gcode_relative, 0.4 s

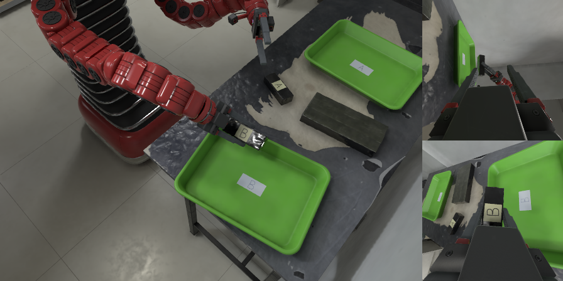R 837 -115 136, 55 49 -67, 13 -85 -51, 44. L 721 103 206, 72 -70 0, 0 0 100, 68. Camera 1083 -523 870, -35 38 -85, 73 68 1

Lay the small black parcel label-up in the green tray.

T1 G91 G1 X19.5 Y-21.4 Z-31.4 A-16.0 B-0.9 C2.3 S39.6
